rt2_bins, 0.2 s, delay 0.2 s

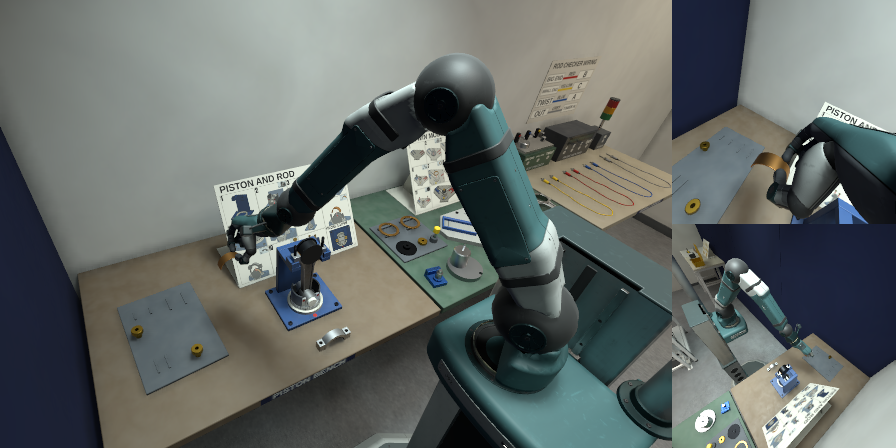R 346 -500 238, 35 0 -94, 4 -100 1, 6, tips 18 31 106, 18 60 108, 6 44 65. Base. Camera 547 139 856, -47 -64 -61, -84 53 10

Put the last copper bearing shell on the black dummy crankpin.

0 123 130 133 128 128 127 248 128 128 128 128 128 128 128 128 128 128 128 128
